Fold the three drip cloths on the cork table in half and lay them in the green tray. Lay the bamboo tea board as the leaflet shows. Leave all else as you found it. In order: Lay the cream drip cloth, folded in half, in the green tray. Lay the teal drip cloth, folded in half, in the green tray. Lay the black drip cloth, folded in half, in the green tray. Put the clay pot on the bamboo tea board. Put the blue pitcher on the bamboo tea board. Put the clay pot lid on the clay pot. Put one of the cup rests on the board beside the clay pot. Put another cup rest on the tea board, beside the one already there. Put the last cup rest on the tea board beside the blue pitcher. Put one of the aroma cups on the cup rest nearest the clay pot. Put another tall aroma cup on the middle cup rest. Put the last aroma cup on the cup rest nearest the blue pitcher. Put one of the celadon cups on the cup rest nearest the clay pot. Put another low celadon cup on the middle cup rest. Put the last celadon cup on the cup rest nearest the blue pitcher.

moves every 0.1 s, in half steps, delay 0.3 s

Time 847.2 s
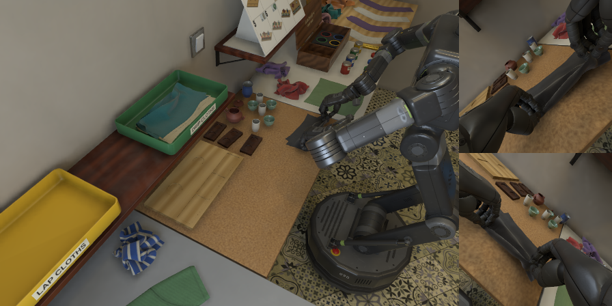C546 R614746548496600499405496532000t518549621i525559625m504555623r488553622l473555610e688682601 L589754511494599509575511435000t517451620i522441625m504446623r487448621l472445609e574675428

hold
L498500496
R500496500 L500496497t502477487m500506497l501501500
R499494502 L498488499498500499500
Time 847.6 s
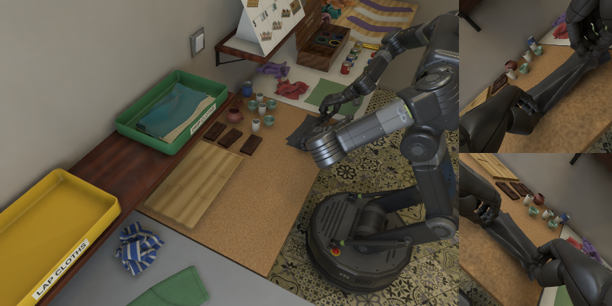C546 R614746548496600499405496532000t518549621i525559625m504555623r488553622l473555610e688682601 L589754511494599509575511435000t517451620i523442626m505447623r487448621l472446609e574675428

R497492500500500503500 L497478500498500499500m500507497
R496492502 L496470502497500498500
R496490502502500504500 L498470503e488478503
R495488504 L498470503498500496500r500501500
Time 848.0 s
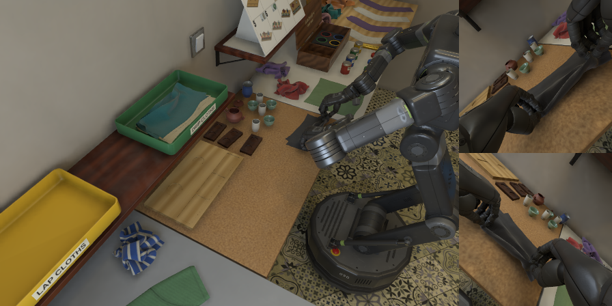C546 R613745548496600499405496532000t518549621i525559625m504555623r488553622l473555610e688681601 L588752511494599509575510435000t518451620i526443625m504447624r487449621l473447609e574675427

R493488502500500503500 L495472504
R492486504500500503500 L493472502
R491484506 L492474504
R488482506 L491474506
